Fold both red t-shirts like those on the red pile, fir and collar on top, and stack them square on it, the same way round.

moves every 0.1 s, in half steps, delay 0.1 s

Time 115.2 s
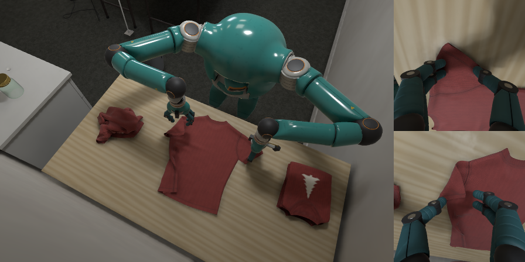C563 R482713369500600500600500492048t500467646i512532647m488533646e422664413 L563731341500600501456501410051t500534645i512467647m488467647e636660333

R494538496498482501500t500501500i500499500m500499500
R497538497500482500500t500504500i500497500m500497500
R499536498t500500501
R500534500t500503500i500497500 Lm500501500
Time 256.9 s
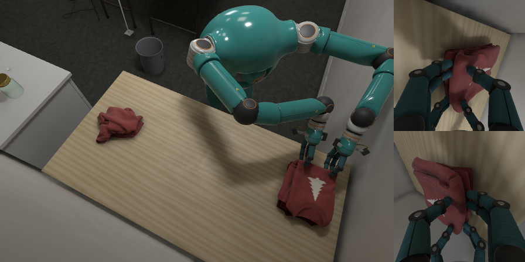C563 R612717327493576436529563572028t500477646i512522647m488521647e543665353 L636717317478578441471437428028t500523645i512479647m488478647e689665415

R504506509505500498500 L504508509505502498500t500502500
R504512509504500498500 L503512507506500499500
R504514505504500498500 L502514505i500499500
R503510503 L503512503502500499500
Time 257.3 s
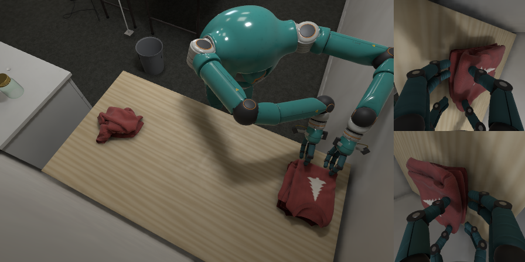C563 R613718329494579439530560574033t500474646i512524647m488524647e543666353 L637718319479580444470440426033t500526645i512476647m488476647e689665415

R501504502
hold
hold
hold
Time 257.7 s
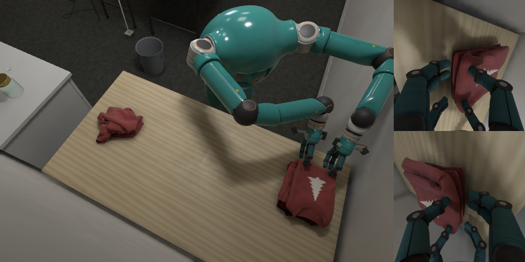C563 R613720329494579440531559575034t500474646i512525647m488524647e544667353 L638720319479581445469441425033t500526645i512475647m488476647e689665415

R500496500m500501500 L499496503502500499500m500499500
R501488502502500499500i500501500 L499488503t500501500i500499500
R501476506504500498500 L500476504502500499500
R501466506504500498500t500499500i500501500m500501500 L502466505504500498500t500501500i500499500m500499500
R498456505506500499500i500501500 L500456504505498498500
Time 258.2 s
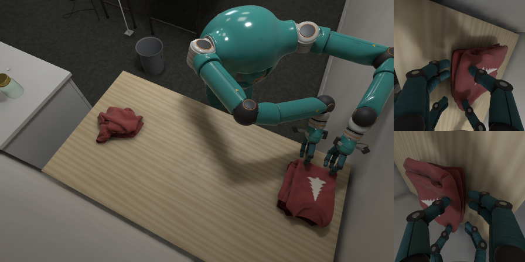C563 R614717330495580441531558576034t500474646i512525647m488525647e543665353 L638717320479582446469442425035t500526645i512475647m488475647e689664415

R494452505508498499500i500501500m500501500 L497450503505496498500t500501500i500499500m500499500
R487450501509492496500 L493446503507492497500
R479450498514488496500t500499500i500501500m500501500 L492446501511488495500t500501500i500499500m500499500
R470454496515488495500 L488446499511486495500
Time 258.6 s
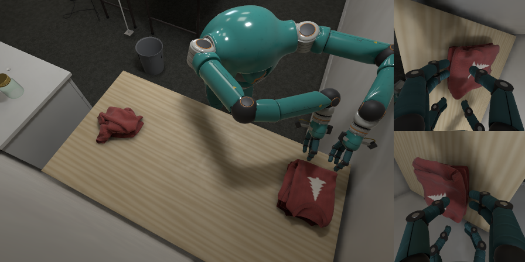C563 R612707331498583445530553579036t500473646i512526647m488526647e540660352 L637707321483584449471446421036t500527645i512474647m488474647e687659414

R462456493514488496500i500501500m500501500 L486448498511486495500t500501500i500499500m500499500e474466472
R453458488514488496500 L481450497511488495500
R448462486514488496500t500499500i500501500m500501500e433482482 L481452496511488495500i500499500m500499500
R440468483514488498500 L477458493511488495500
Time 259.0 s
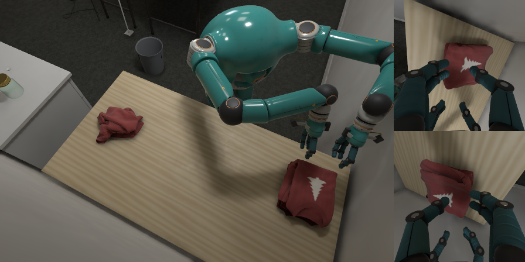C563 R604697330506589455523543587038t500472646i512527647m488527647e528657348 L634695321491589455477454414038t500528645i512473647m488473647e682653408

R439470481514488496500 L476462491508488494500
R444478481512490497500 L479470492506490495500
R453484484508494499500 L483474492505492498500t500501500
R466490489506496499500 L489484494504494498500
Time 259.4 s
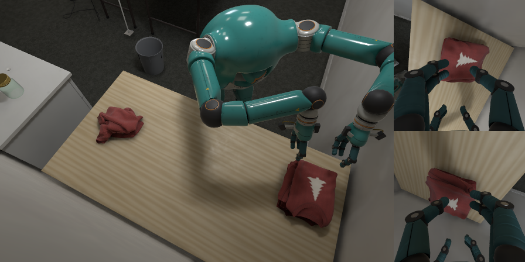C563 R592691326512593464516534593039t500471646i512527647m488527647e513655345 L630687319498592460483460410039t500528645i512473647m488473647e675647401

R480494494 L494492496504496498500
R492498497502498499500 L497496499
hold
hold
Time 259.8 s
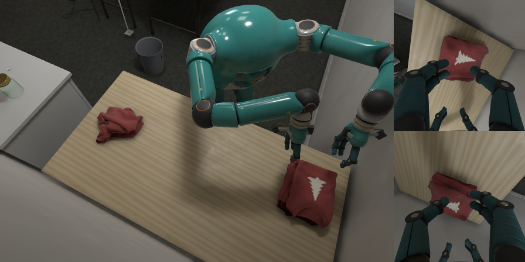C563 R587689324513594467514531594039t500471646i512527647m488527647e508655344 L628684318500593463486463408040t500529646i512473647m488473647e672646398

R500500500 L500500500
hold
B499498497
B498494491
B497489484
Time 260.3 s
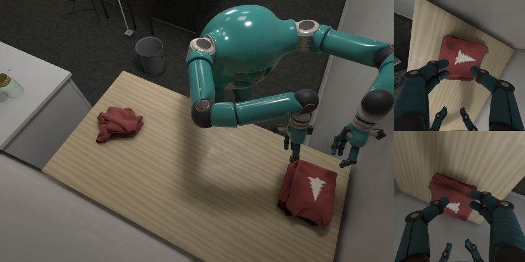C563 R584689324512594467515531594039t500471646i512527647m488527647e505655345 L626684318499593463485463408040t500529646i512472647m488473647e670646397

B495485479
B493481473
B492478468
B491475463
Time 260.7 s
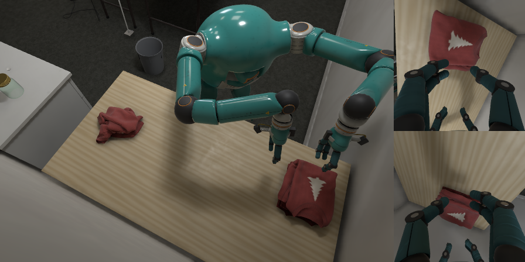C563 R568689323510594466521531593039t500471646i512527647m488527647e493655348 L609684314497593463479463410040t500529646i512472647m488473647e661646391

B490471459
B488469455
B487467451
B487465449
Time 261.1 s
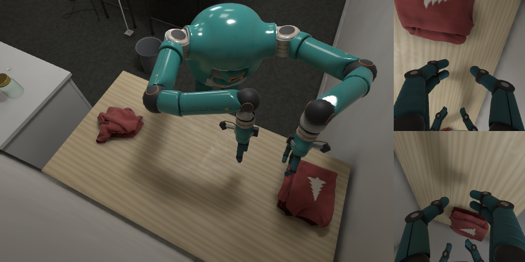C563 R536689324506594465533531589039t500471646i512527647m488527647e466655359 L575684310492593464467463413040t500529646i512472647m488473647e638646380

B487464448
B486464447
B486463446
B486464447
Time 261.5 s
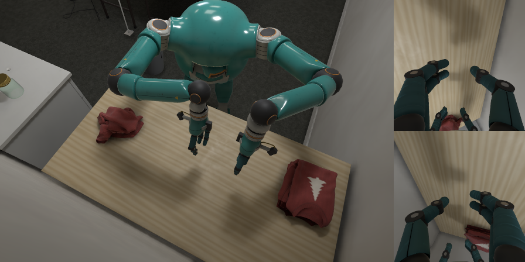C563 R497689331500594465547531583039t500471646i512527647m488527647e434655376 L533684311486593465454463419040t500529646i512472647m488473647e607646370

B487465448
B488466450
B488468453
B489470457
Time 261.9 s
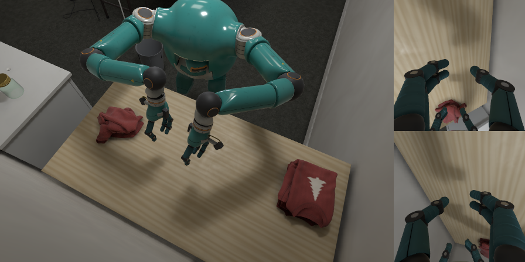C563 R456689346494594465561531573039t500471646i512527647m488527647e400655405 L489684320481593468440463429040t500529646i512472647m488473647e568646365

B490473461
B491475464
B492479469
B494483475
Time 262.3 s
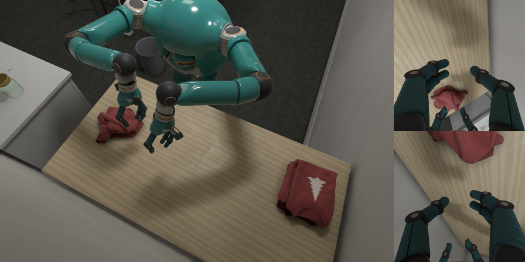C563 R435689358491594466568531566039t500471646i512527647m488527647e386655420 L464684328477593470433463435040t500529646i512472647m488473647e550646365

B496487481
B497491487
B498495493
hold
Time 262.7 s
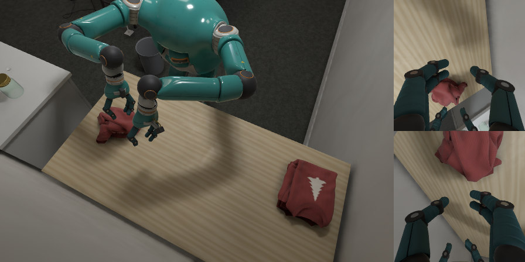C563 R424689365489594467572531563039t500471646i512527647m488527647e377655431 L452684334476593472430463439040t500529646i512472647m488473647e538646366

hold
hold
hold
hold
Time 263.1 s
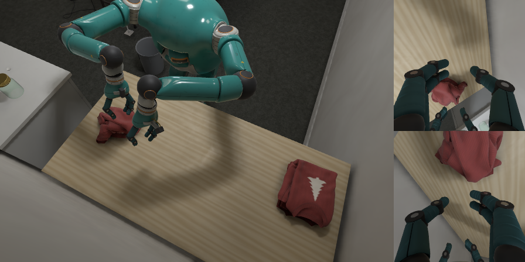C563 R424689365489594467572531563039t500471646i512527647m488527647e377655432 L452684334476593472430463439040t500529646i512472647m488473647e537646367

hold
hold
R495502504502498499500t500499500i500501500m500501500 L495502502502498499500i500499500m500499500
R489504509501496497500t500497500i500503500m500503500 L488504508504496500500t500502500i500497500m500497500
R478508514502492495500 L478508514506494499500
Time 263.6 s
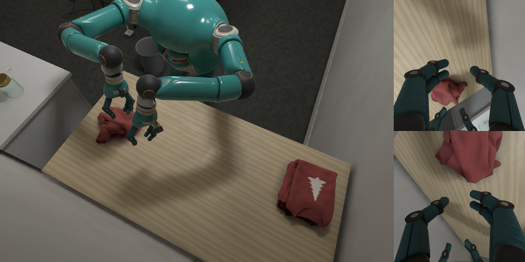C563 R423689366490594467571530564040t500471646i512528647m488528647e376655432 L451684334476593472431464438040t500529646i512472647m488472647e536646367

R470512522502490490500t500497500i500503500m500503500 L468512521508492499500t500504500i500496500m500496500
R458516529505486487500t500497500i500503500m500503500 L457516526513488499500
R450520535507482486500i500503500m500503500 L448520532514484498500t500504500i500497500m500496500
R447522539506480484500t500496500i500505500m500505500 L444524536514482498500t500504500i500496500m500496500
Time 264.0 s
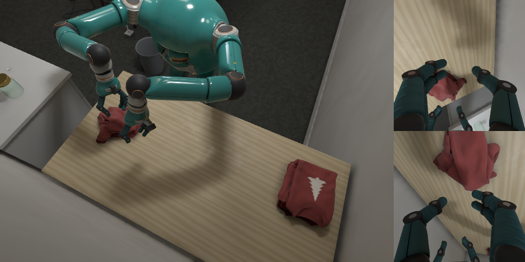C563 R416692371500595469567523571047t500467646i512531647m488531647e368659438 L443687339478595478436469430048t500533645i512468647m488468647e529647366

R446522541508480483500i500503500m500503500 L444524536517482499500i500496500m500496500
R446522541508480483500t500494500i500505500m500505500 L444522536517482499500t500505500i500495500m500495500
R445524540506480484500t500497500i500503500m500503500 L444522536517484499500
R447522539507480486500t500494500i500506500m500506500e468514556 L444522536517484499500t500505500i500495500m500495500
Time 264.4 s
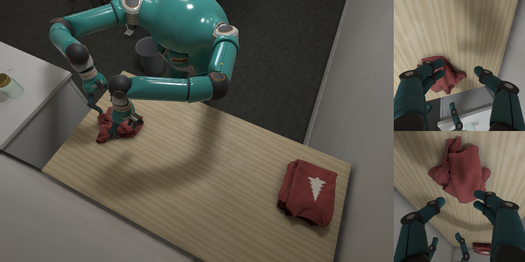C563 R405697381515596476557511581056t500463646i512536647m488536647e357665451 L431692347482598487446479419057t500538645i512464647m488463647e515648367

R449520538507480486500t500497500i500504500m500504500e475510548 L447522533515484500500
R455518531505484487500t500495500i500505500m500505500e478514545 L456518528513486499500t500504500i500496500m500496500
R465516524504488489500e486508533 L464514523511488500500t500503500i500496500m500497500
R479510516504490494500 L476510515506492499500
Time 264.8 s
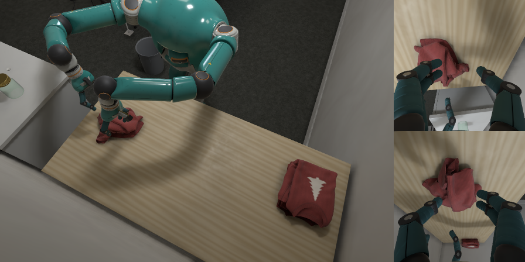C563 R394702388528594483547503588066t500458646i512541647m488541647e351668463 L420697354484599496455489411066t500542645i512459647m488459647e503651370

R487504510503494497500 L486504508504496500500
hold
hold
hold
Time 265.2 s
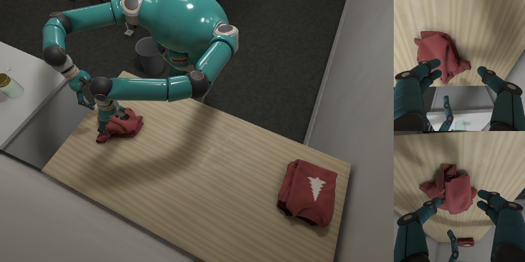C563 R392703390531594485543500590069t500456646i512542647m488542647e350669466 L417698356484599499458492410069t500544645i512457647m488458647e499652371

hold
R500500500501502497500
R500500500503504497500 L502500499i500501500
R498500501505510496500t500501500 L507500497
R498500501508514492500t500500499 L511498495498500501500t500499500m500501500
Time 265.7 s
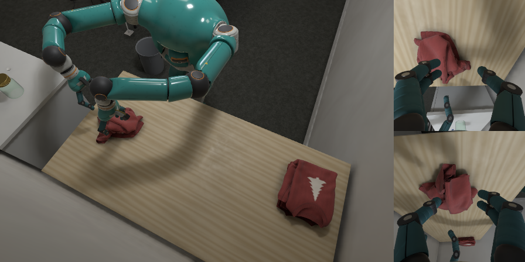C563 R392703390532594486547497588069t500456646i512542647m488542647e350669466 L418698356484599498458492410069t500544645i512457647m488458647e500652371

R497502503510518487500t500504500i500497500m500497500 L514498492
R497502503511522486500t500503500 L518498492499500503500
R497502503511524486500t500503500 L520496491t500496500i500503500m500503500
R499502503512526484500i500498500m500498500 L522494490t500498500i500502500m500502500
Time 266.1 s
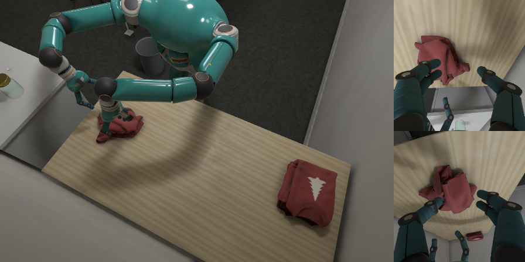C563 R391703391538592488557487581064t500459646i512540647m488540647e349670467 L421697354482598497458490410068t500543645i512458647m488458647e503652370

R499504503512526484500t500504500i500497500m500497500 L523496492498500501500t500496500i500503500m500503500
R497504503513524485500t500502500 L525494491t500499500i500501500m500501500
R497504503513524485500t500503500i500497500m500497500 L526492490i500501500
R499506503512526484500 L526492490498500501500i500501500
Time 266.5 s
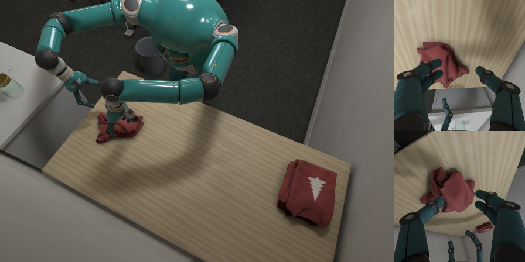C563 R391704392548587488570470564058t500462646i512537647m488537647e349672469 L427696352482598496458489410062t500540646i512460647m488461647e510651368

R498506501512526484500t500504499i500497499m500497499 L525494493
R498506501512526484500t500502500m500497500 L525492493t500499500
R499506503512526484500t500504500i500497500m500497500 L527490492501500502500t500496500i500503500m500503500
R499508503513524485500t500501500e496502515 L527490492499500503500t500499500i500502500m500502500
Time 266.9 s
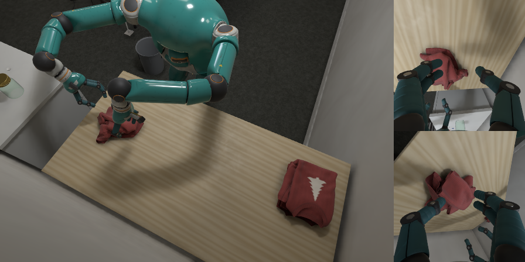C563 R391705392556582486577456546052t500466645i512534646m488534647e348673472 L433694350481598496458488410060t500539646i512461647m488461647e516650366

R499510503513524485500t500504500i500497500m500497500e496500515 L529490491t500497500i500503500m500503500
R499510503512526484500t500501500i500499500m500499500e495502518 L529488491498498501500t500499500i500501500m500501500
R499512503514526483500t500504500i500497500m500497500 L529488491t500500499i500501500
R499512503512524484500t500501500i500500501m500499500 L529488491498500501500t500499500m500501500
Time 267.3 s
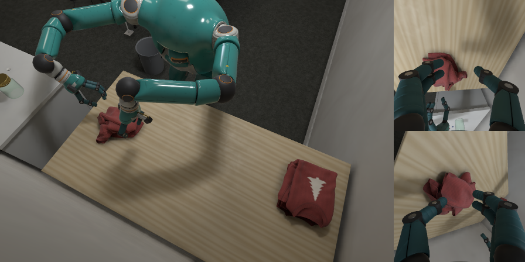C563 R391707392561577483578444528047t500468645i512532646m488532647e347674475 L438692349480598494459486410057t500537646i512463647m488463647e521650366

R498510501512524484500t500504500i500497500m500497500 L531486491t500500501i500501500e533488501
R499512503513526485500t500501500 L532488492499500503500t500500501
R499514503513526485500t500503499i500497499m500497499 L532488492t500496499i500504499m500504499
R501516502512526484500t500501500i500497500m500497500 L534490493t500499500i500501500m500501500
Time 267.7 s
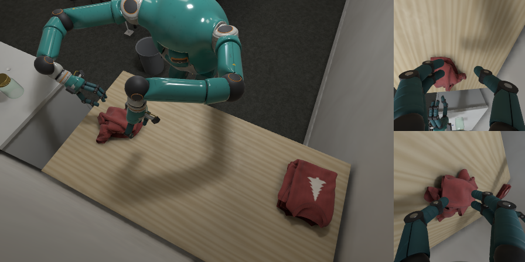C563 R391710393567571477573432505041t500471645i512530646m488529646e346675480 L446689347478597493459485410054t500536646i512464647m488465647e530648366

R500516500512526484500t500503500i500498500m500498500 L534486493500500500500t500496499i500503499m500503499
R501516502512524484500t500501500i500497500m500498500 L532486492498500501500t500499500i500501500m500501500
R499518503512524484500t500502500i500498500 L532486492t500499500
R498520501513524485500t500505499i500496499m500495499 L534486493498500501500
